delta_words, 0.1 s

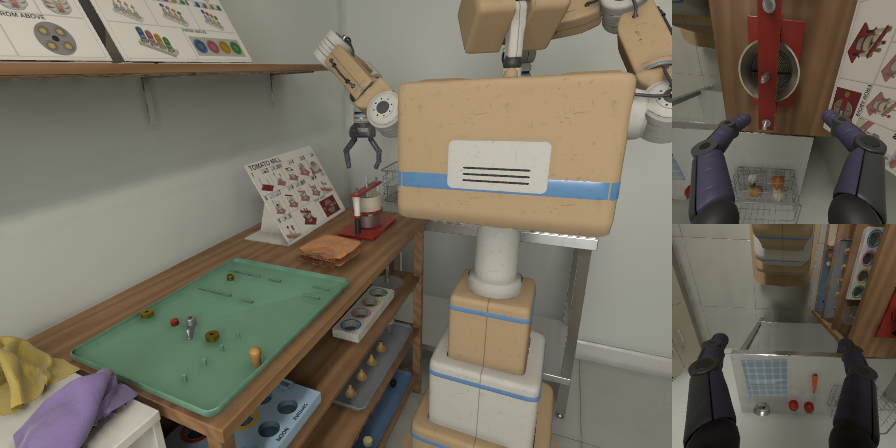R 487 189 1188, 0 100 0, -88 0 47, 126, tips 0 -74 146, 0 74 147. L 81 292 1472, -1 100 -1, -94 0 35, 84, tips 0 53 146, 0 -47 147. Base. Camera 518, -2 33 94, 100 5 0

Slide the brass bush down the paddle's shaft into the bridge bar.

R right 0 tipaway 0i500500500 L left 44 up 7 near 30 tipnear 1 ccw 1 tipleft 1 close 16t500492500i500511500 B500500500
